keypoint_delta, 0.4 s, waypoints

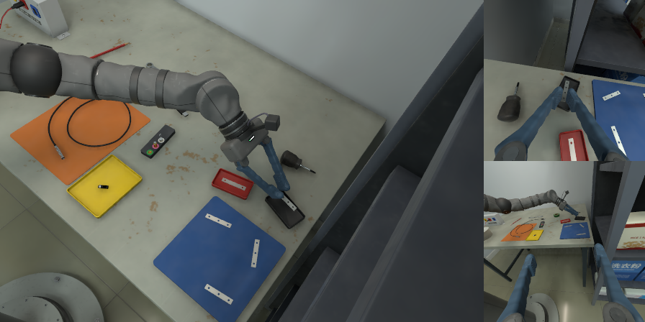R -230 492 -104, 42 38 83, 89 0 -45, 124. L 140 652 363, 61 64 -46, -61 0 -79, 9. Camera 701, 7 83 55, 100 -9 0

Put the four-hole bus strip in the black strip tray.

L499507501507494501502494494
